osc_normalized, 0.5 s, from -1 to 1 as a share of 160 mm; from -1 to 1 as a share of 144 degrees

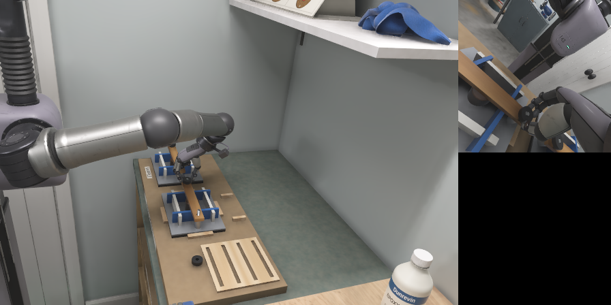R 459 12 96, 0 1 -100, -99 16 0, 17, tips 11 23 104, 19 55 105, 5 50 104, -9 36 46. Base. Camera 236 -925 679, 31 84 -45, 95 -31 9

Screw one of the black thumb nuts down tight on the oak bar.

[0.000, 0.003, 0.001, 0.002, -0.002, -0.009, 1.00, 0.007, 0.022, -0.015, -0.003, -0.017, -0.008, -0.003, 0.003, 0.009, 0.000, 0.000, 0.000, 0.000, 0.000, 0.000]
